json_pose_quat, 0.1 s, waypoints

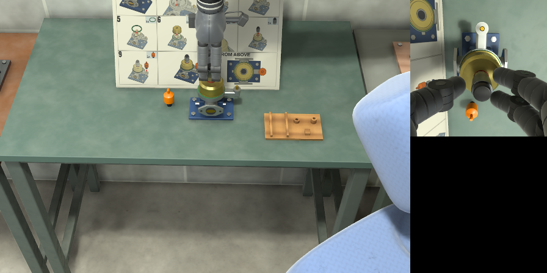R 770 80 146, -1 0 -100, -94 35 1, 30, tips 0 -27 176, 15 26 178, -15 25 178. Base. Camera -232 378 1070, 64 -18 -75, -28 -96 -1
{"arm": {"position": [0.770, 0.080, 0.146], "rotation": [0.003, 0.571, -0.821, -0.002], "gripper": 0.030, "thumb": [0.000, -0.027, 0.176], "index": [0.015, 0.026, 0.178], "middle": [-0.015, 0.025, 0.178]}, "base": [0.000, 0.000, 0.000]}

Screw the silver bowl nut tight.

{"arm": {"position": [0.770, 0.082, 0.147], "rotation": [0.001, 0.812, -0.584, -0.001], "thumb": [0.000, -0.025, 0.176]}, "base": [0.000, 0.000, 0.001]}
